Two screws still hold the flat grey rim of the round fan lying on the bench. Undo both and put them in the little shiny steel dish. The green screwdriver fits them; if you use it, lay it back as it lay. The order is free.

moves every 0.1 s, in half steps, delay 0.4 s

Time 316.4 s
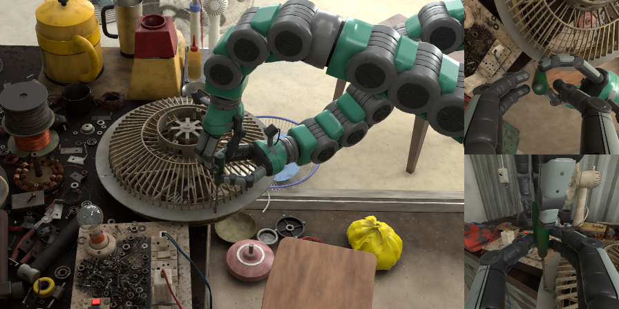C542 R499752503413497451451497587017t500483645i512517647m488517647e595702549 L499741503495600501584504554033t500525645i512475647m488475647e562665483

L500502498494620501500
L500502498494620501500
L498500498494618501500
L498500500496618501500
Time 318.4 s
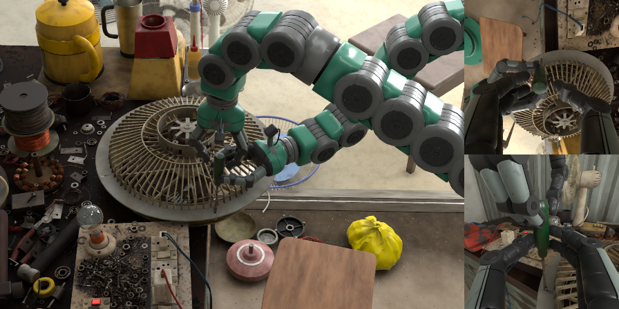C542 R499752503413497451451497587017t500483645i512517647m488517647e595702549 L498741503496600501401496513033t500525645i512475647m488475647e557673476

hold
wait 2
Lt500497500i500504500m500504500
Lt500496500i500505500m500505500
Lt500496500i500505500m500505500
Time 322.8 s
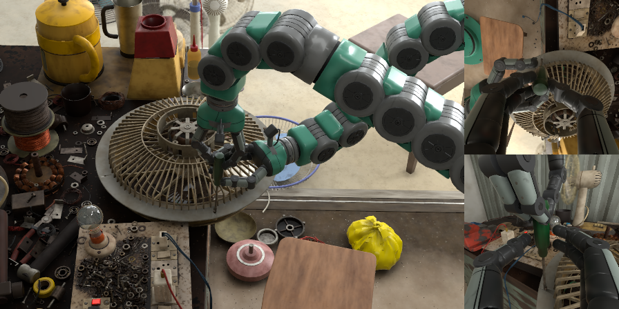C542 R499752503413497451451497587031t500476645i512524647m488524647e595702549 L498741503497600501400497497012t500515645i512485647m488487646e557672477

L500502500506382497500
L502502500506382497500
L504502499504382499500
L502502500504380499500
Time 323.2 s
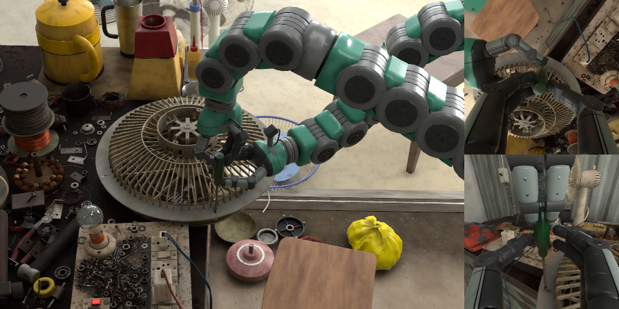C542 R499752503413497451451497587031t500476645i512524647m488524647e595702549 L498741502498600504430502428012t500515644i512485647m488487646e558669478

L500502502504382499500
L502502500506382497500
L504502499504382499500
L502502500504380499500
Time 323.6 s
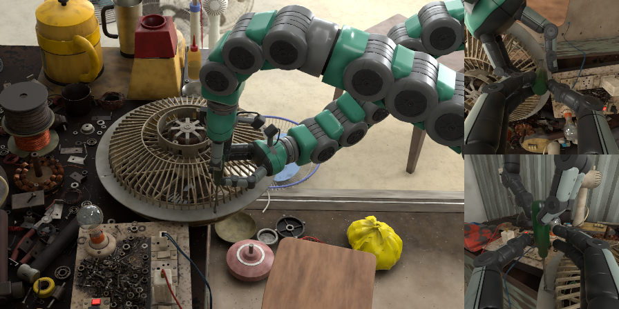C542 R499752503413497451451497587031t500476645i512524647m488524647e595702549 L498741502495600506517506402012t500515644i512485647m488487646e561665479

L500502502504380499500
L500502502506380499500
L501502504506382499500
L500502502504382499500
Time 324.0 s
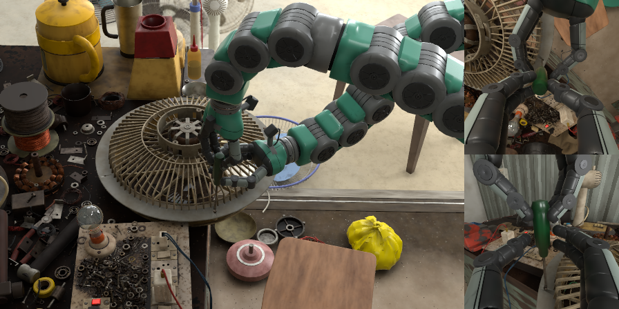C542 R499752503413497451451497587031t500476645i512524647m488524647e595702549 L499741502493600504578508438012t500515644i512485646m488487646e563663481

L500502502504380497500
L500502502504380497500
L498500502506382499500
L496502503504382499500
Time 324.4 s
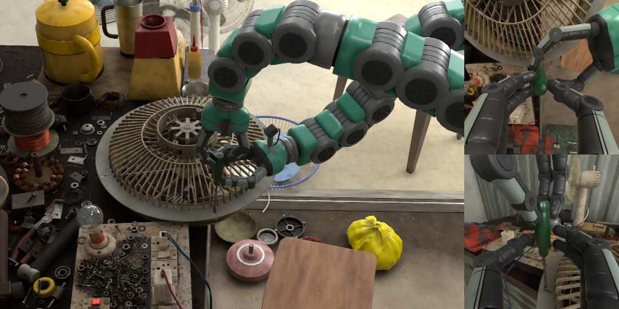C542 R499752503413497451451497587031t500476645i512524647m488524647e595702549 L499741503492600500596508528012t500515644i512485647m488487646e564663483

L496502503504382499500
L498502502504380499500
R500498500 L496502501506380499500
L496502501506382499500
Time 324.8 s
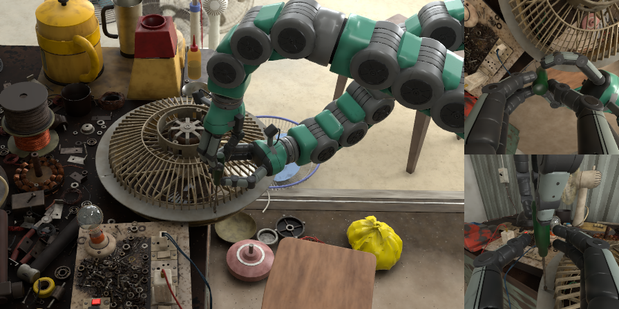C542 R499752503413497451451497587031t500476645i512524647m488524647e595702549 L499741503493600498553505585012t500515644i512485647m488487646e563665485

L498502500504382497500
L498502500504386497500
L496504499504406499500e491520506
L498502498502430500500e495506497
